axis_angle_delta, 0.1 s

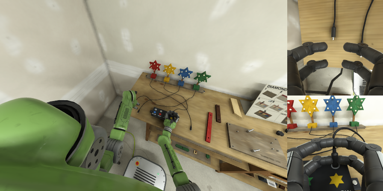R 568 -54 70, 100 -5 2, -5 -100 0, 0, tips 18 -8 131, 18 4 130, -18 10 129, -18 -12 129. L 501 306 82, 33 18 -93, -5 -98 -21, 26, tips 18 21 131, 18 -21 130, -18 -21 130, -18 21 130. Base. Camera 101 29 804, 58 24 -78, 38 -92 0

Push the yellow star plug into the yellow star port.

right position: 0.1 0.0 -0.1; rotation: -0.54 -0.84 0.01 0.2; thumb: 0.0 1.3 -1.0; index: 0.0 -1.8 -1.5; middle: 0.0 -1.9 -1.2; ring: 0.0 1.9 -1.2
left position: 0.9 0.2 -0.7; rotation: -0.53 0.85 0.00 3.1; gripper: 2.5; thumb: 0.0 0.0 0.0; index: 0.0 0.0 0.0; middle: 0.0 0.0 0.0; ring: 0.0 0.0 0.0
base: 0.0 0.0 0.0
